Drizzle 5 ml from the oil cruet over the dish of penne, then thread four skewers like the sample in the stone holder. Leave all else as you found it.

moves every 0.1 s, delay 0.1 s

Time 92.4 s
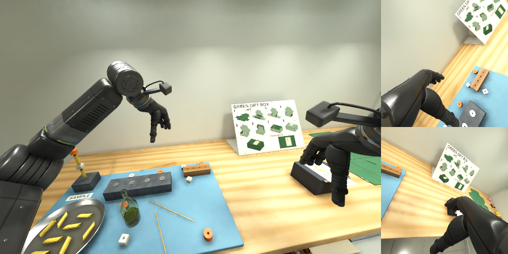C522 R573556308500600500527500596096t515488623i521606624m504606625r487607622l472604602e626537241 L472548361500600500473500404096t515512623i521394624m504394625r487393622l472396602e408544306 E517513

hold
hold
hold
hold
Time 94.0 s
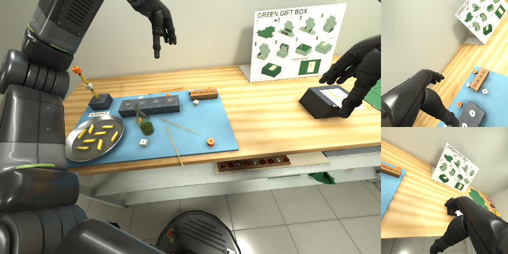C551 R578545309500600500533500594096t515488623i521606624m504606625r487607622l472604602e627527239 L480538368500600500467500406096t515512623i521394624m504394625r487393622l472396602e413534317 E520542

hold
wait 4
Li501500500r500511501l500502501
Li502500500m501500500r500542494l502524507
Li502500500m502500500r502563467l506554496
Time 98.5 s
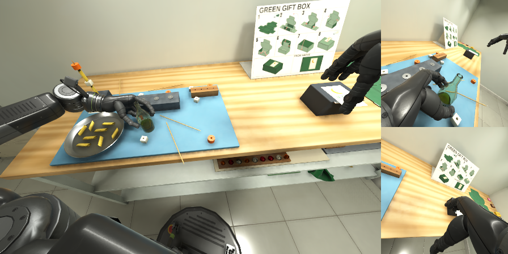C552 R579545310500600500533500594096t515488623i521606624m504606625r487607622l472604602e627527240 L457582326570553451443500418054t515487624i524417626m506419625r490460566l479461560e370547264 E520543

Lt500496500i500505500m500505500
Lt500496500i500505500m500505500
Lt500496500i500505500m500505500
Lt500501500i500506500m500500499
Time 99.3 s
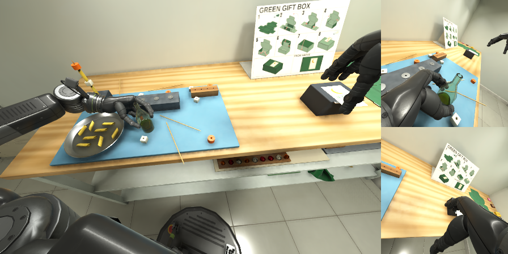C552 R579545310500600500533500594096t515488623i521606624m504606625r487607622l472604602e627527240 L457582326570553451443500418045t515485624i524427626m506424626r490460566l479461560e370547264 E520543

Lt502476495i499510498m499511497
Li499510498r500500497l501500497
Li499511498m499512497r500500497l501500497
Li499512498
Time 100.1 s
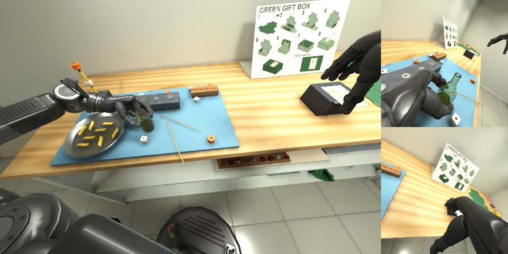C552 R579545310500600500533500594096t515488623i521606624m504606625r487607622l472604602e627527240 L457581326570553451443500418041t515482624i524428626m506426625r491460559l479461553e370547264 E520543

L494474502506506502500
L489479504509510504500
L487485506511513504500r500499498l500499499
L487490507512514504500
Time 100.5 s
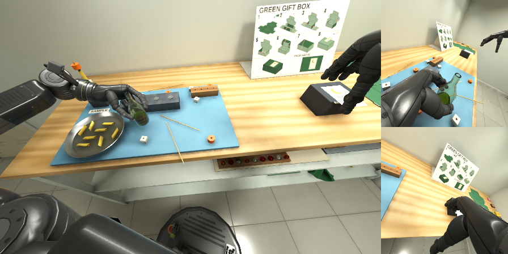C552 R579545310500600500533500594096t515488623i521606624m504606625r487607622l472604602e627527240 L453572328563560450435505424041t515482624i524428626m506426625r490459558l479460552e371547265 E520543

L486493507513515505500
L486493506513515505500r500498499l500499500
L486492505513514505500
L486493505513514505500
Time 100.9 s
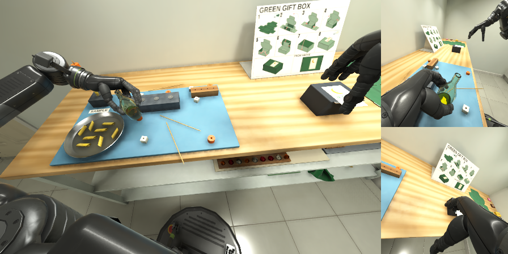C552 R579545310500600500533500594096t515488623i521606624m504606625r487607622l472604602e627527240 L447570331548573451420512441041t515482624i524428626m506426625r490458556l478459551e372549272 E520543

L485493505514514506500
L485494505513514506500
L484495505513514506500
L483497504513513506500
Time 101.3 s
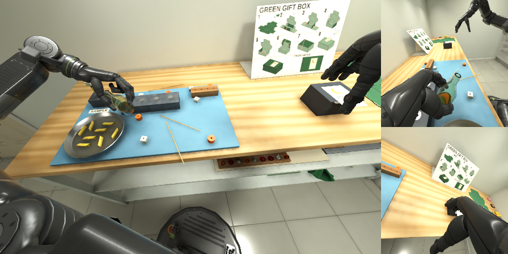C552 R579545310500600500533500594096t515488623i521606624m504606625r487607622l472604602e627527240 L439569334532585458409515461041t515482624i524428626m506426625r490457556l478458551e374550277 E520543

L482498503514513507500
L482499503514513508500
L482500503514512508500
L482501503514512508500
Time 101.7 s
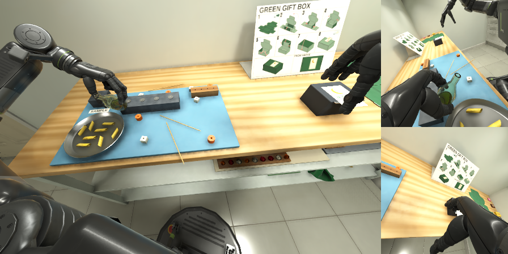C552 R579545310500600500533500594096t515488623i521606624m504606625r487607622l472604602e628527240 L431569336516594471402510482041t515482624i524428626m506426625r490457556l478458551e376550280 E520543

L481502503513512509500
L481502503514512509500
L481502502514511508500
L481502501514511508500
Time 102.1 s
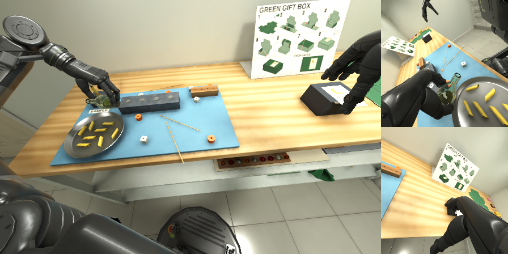C552 R579545309500600500533500594096t515488623i521606624m504606625r487607622l472604602e628527240 L422571339500599489400500500041t515482624i524428626m506426625r490457556l478458551e376549280 E520543

L481502502513511508500
L483502502512510507500
L487501501510508506500
L491500500507505505500
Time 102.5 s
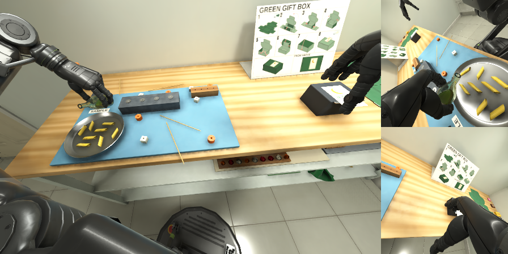C552 R579545310500600500533500594096t515488623i521606624m504606625r487607622l472604602e628527240 L414573340489599508402488514041t515482624i524428626m506426625r490457556l478458551e374549277 E520543

L495499500504503503500
L499499499
L500499499500500500500
hold
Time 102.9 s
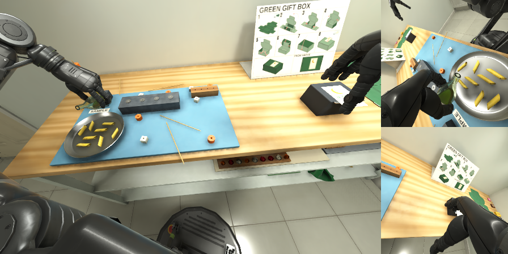C552 R579545310500600500533500594096t515488623i521606624m504606625r487607622l472604602e628527240 L412573341486598513403484517041t515482624i524428626m506426625r490457556l478458551e374549275 E520543

L501498499
hold
hold
L502497497
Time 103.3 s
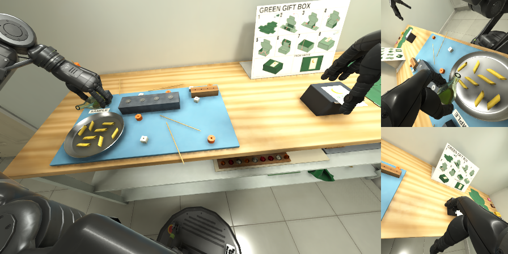C552 R579545310500600500533500594096t515488623i521606624m504606625r487607622l472604602e628527240 L412573341486598513403484517041t515482624i524428626m506426625r490457556l478458551e374549275 E520543

hold
hold
hold
L496498498506500499500
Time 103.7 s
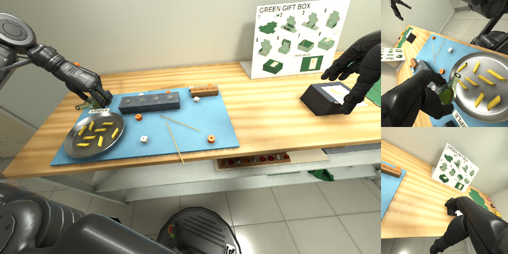C552 R579545310500600500533500594096t515488623i521606624m504606625r487607622l472604602e628527240 L412573341486598513403484517041t515482624i524428626m506426625r490457556l478458551e374549275 E520543

L492498498513500498500
L490498497516500498500
L491499497515500499500e492500472
L491499498515500499500e493503471
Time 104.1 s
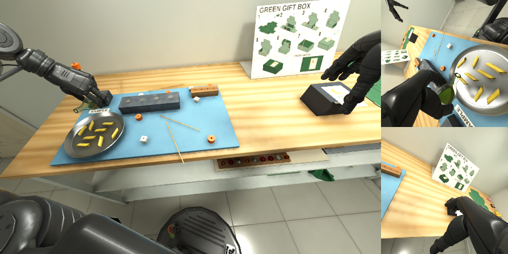C552 R579545309500600500533500594096t515488623i521606624m504606625r487607622l472604602e628527240 L409573341488595530402484514041t515482624i524428626m506426625r490457556l478458551e371548267 E520543

L491499499515501498500
L490499498515501498500
L490500498516500498500
L493500497518500498500
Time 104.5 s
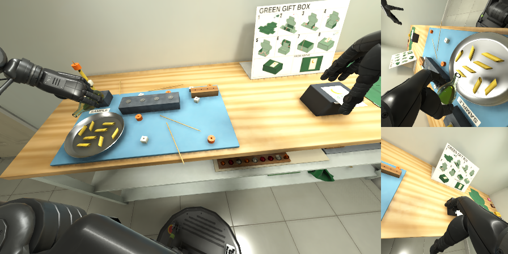C552 R579545310500600500533500594096t515488623i521606624m504606625r487607622l472604602e628527240 L405573342490586549402483511041t515482624i524428626m506426625r490457556l478458551e369549255 E520543

L496500497519500498500
L501500497519500498500
L505500497518500498500
L508499497512500499500
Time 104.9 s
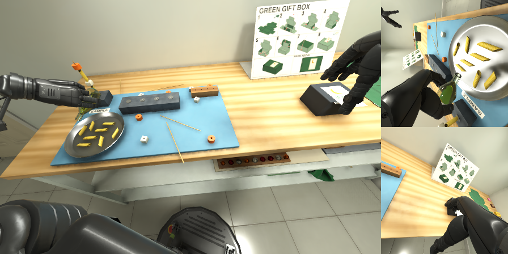C552 R579545310500600500533500594096t515488623i521606624m504606625r487607622l472604602e628527240 L404573342492570571402483506041t515482624i524428626m506426625r490457556l478458551e368551241 E520543

L509499498
L509499499
L509499499
L508498499
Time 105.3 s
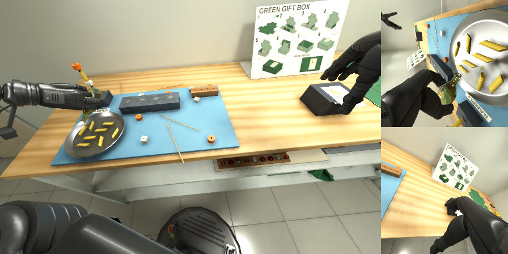C552 R579545310500600500533500594096t515488623i521606624m504606625r487607622l472604602e628527240 L407573341493565576401483505041t515482624i524428626m506426625r490457556l478458551e369552236 E520543

L508498498
L509499498
L509499499
L509498499
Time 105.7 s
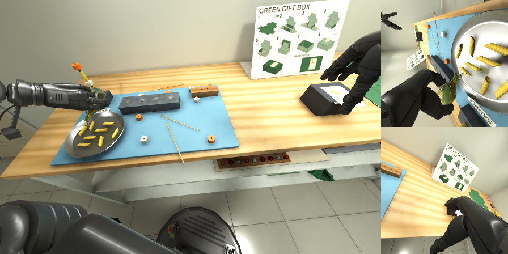C552 R579545310500600500533500594096t515488623i521606624m504606625r487607622l472604602e628527240 L410573341493565575401483505041t515482624i524428626m506426625r490457556l478458551e369552237 E520543

L509498499
L508498498
L508498498e500504503
L508498498e500503502
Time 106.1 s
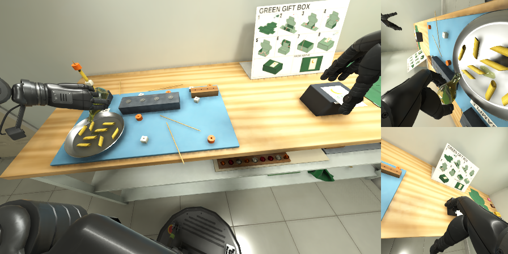C552 R579545310500600500533500594096t515488623i521606624m504606625r487607622l472604602e628527240 L413573341493565575402483505041t515482624i524428626m506426625r490457556l478458551e369551238 E520543

L509499499
L509499499
L508498499
L508498498
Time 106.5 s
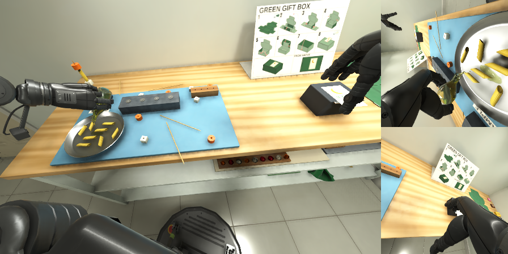C552 R579545310500600500533500594096t515488623i521606624m504606625r487607622l472604602e628527240 L416573340493565575401483505041t515482624i524428626m506426625r490457556l478458551e368552238 E520543

L509498498499500500500
L509498500492500501500
L508497501485500502500
L505497502481500502500
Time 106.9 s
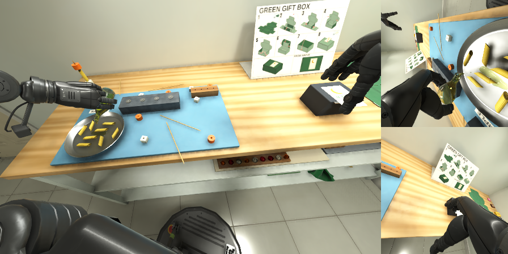C552 R579545310500600500533500594096t515488623i521606624m504606625r487607622l472604602e628527240 L420573340492571570402483506041t515482624i524428626m506426625r490457556l478458551e368550242 E520543

L503497502481500502500
L500497502481500502500
L498497501483500501500i498512497m501511496
L499497500489500501500
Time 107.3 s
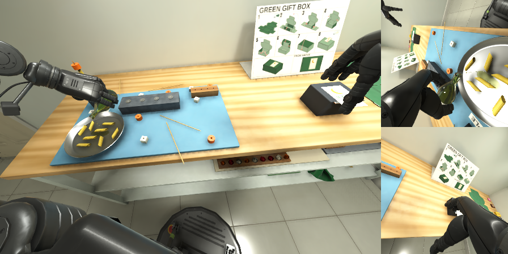C552 R579545310500600500533500594096t515488623i521606624m504606625r487607622l472604602e628527240 L420573340490587548402483511041t515482624i524428626m506426625r490457556l478458551e369548256 E520543

hold
L501498499
hold
hold
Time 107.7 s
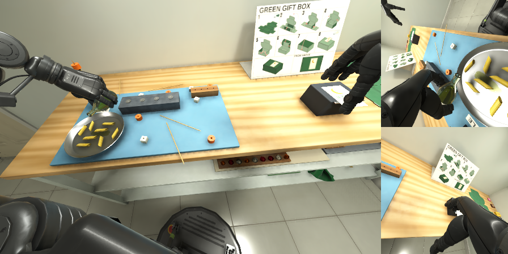C552 R579545310500600500533500594096t515488623i521606624m504606625r487607622l472604602e628527240 L420573340490590542402483512041t515483624i523428625m507426625r490457556l478458551e370548261 E520543

hold
hold
L500499499
L499499499
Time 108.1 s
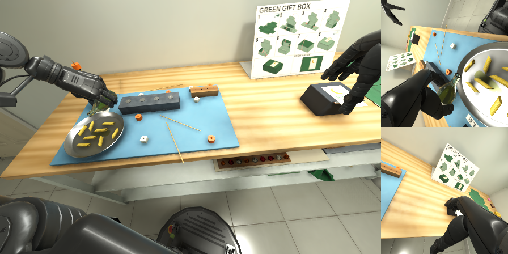C552 R579545310500600500533500594096t515488623i521606624m504606625r487607622l472604602e628527240 L420573340490590543402483512041t515483624i523428625m507426625r490457556l478458551e370548261 E520543

hold
hold
hold
L501498500496500500500
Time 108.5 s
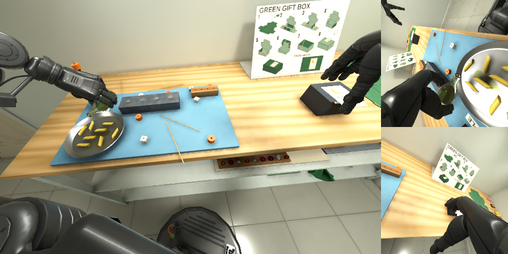C552 R579545310500600500533500594096t515488623i521606624m504606625r487607622l472604602e628527240 L419573340490590543402483512041t515483624i523428625m507426625r490457556l478458551e370548261 E520543

L500498501492500501500
L499498502487500502500
L497498502484499502500
L499497501483498500500
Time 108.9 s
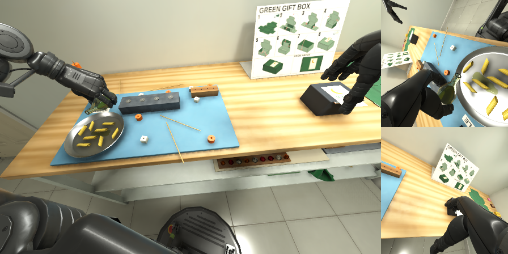C552 R579545310500600500533500594096t515488623i521606624m504606625r487607622l472604602e628527240 L418573341489595530402484514041t515483624i523428625m507426625r490457556l478458551e371548267 E520543

L503497500483496499500
L509497497484492497500
L514498495486489495500
L516498494488487494500
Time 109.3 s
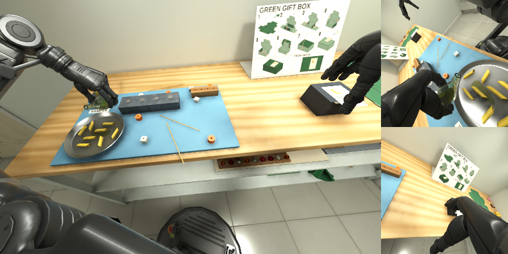C552 R579545310500600500533500594096t515488623i521606624m504606625r487607622l472604602e628527240 L420573340491599505401490509041t515483624i523428625m507426625r490457556l478458551e374549276 E520543

L517498494488487493500
L517498495488487493500
L516498495488487493500
L516498495489487493500
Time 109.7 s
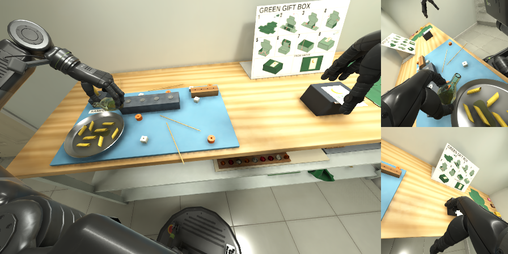C552 R579545310500600500533500594096t515488623i521606624m504606625r487607622l472604602e628527240 L427573337501599487400500491041t515483624i523428625m507426625r490457556l478458551e375549278 E520543

L515498494489487493500
L515498494489487494500
L515499494488487494500i499510498m499510497
L516499494488487493500
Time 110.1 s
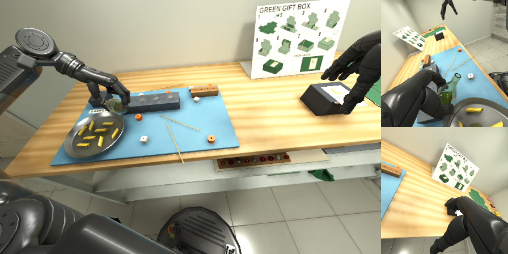C552 R579545310500600500533500594096t515488623i521606624m504606625r487607622l472604602e628527240 L434573335515595472404507472041t515483624i523428625m507426625r490457556l478458551e374549277 E520543

L515499494488487493500
L515499494489487493500
L515499493489486493500
L515499493489487493500
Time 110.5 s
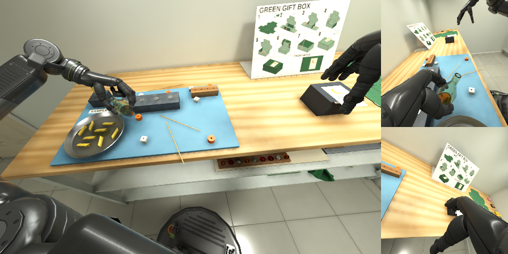C552 R579545310500600500533500594096t515488623i521606624m504606625r487607622l472604602e627527240 L441573332531586460412510453041t515483624i523428625m506426625r490457556l478458551e373549274 E520543

L515499493488487493500
L516499493488487493500
L516499493488487493500
L516499493489487494500
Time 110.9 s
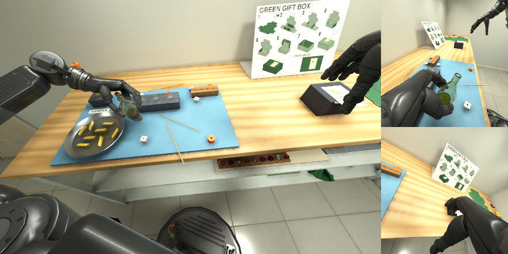C552 R579545310500600500533500594096t515488623i521606624m504606625r487607622l472604602e627527240 L448573330547575454424508436041t515483624i523428625m506426625r490457556l478458551e372548270 E520543

L516499493489487494500
L516500492489487493500
L515503492489488493500e497501489
L511513494492491496500
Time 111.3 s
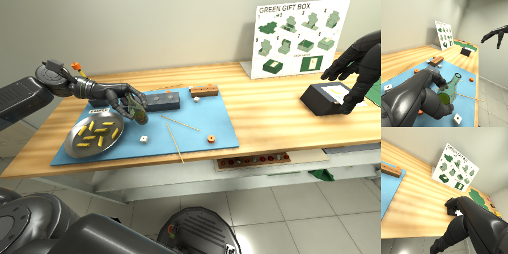C552 R579545310500600500533500594096t515488623i521606624m504606625r487607622l472604602e627527240 L455573327563562453438503422041t515483624i523428625m506426625r490457556l478458551e371547265 E520543

L506522497496495498500
L503523499
L501517499
L501508499
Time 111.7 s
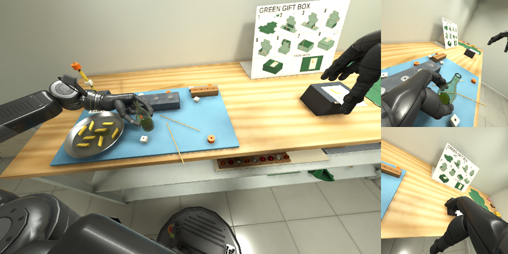C552 R579545310500600500533500594096t515488623i521606624m504606625r487607622l472604602e627527240 L458581326568557453443500418041t515483624i523428625m506426625r490457556l478458551e370547264 E520543

hold
hold
L500500499
hold
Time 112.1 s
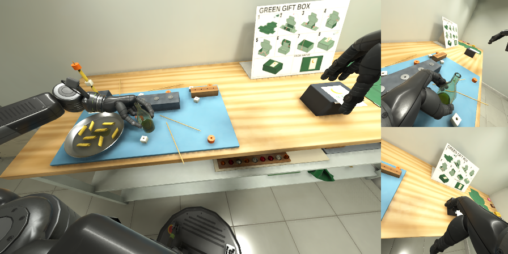C552 R579545310500600500533500594096t515488623i521606624m504606625r487607622l472604602e627527240 L458582326568557453443500418041t516483624i523428625m506426625r490457556l478458551e370547264 E520543

Lt500486498i499506499m500506499
Lt500498500i500501500m500501500
Lt500501500i500499500m500499500
L499499500t500501500i500499500m500499500
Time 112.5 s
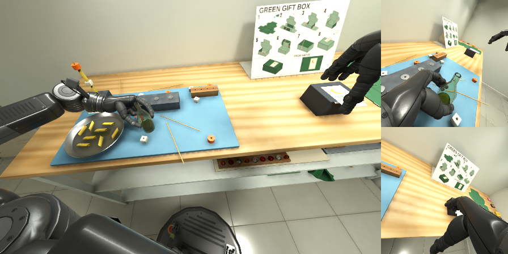C552 R579545310500600500533500594096t515488623i521606624m504606625r487607622l472604602e627527240 L458582326568557453443501418043t516484625i523427626m507425625r490457556l478458551e370547264 E520543

Lt500502500i500498500m500498500
Lt499502500i500498500m500498500
L499497500t499507500i500491500m500493500r500502502l500501502
L497495502t499509500i500488500m500490500r500501504l501502503
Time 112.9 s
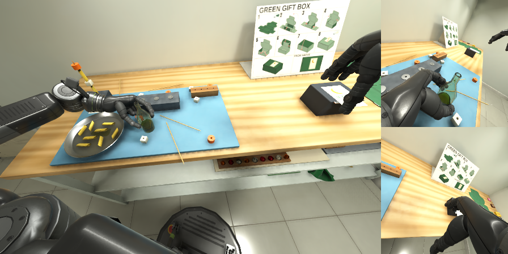C552 R579545310500600500533500594096t515488623i521606624m504606625r487607622l472604602e627527240 L457582327568557453443500418048t516486625i524424626m507423625r490457556l478458551e370547264 E520543

L492492505t500507500r500503504l501502505
L486487509r500501506l500501504
L482483512r500500504
L483482512r500500504l500500502
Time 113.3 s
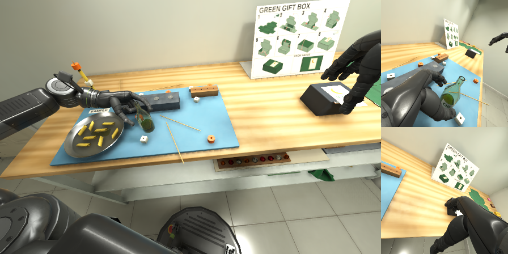C552 R579545310500600500533500594096t515488623i521606624m504606625r487607622l472604602e627527240 L453579330568557453443500418065t515494625i524413626m507413625r490460562l478461556e370547264 E520543

L487486509
L493492504r500500502l501500502
hold
Lr500500501
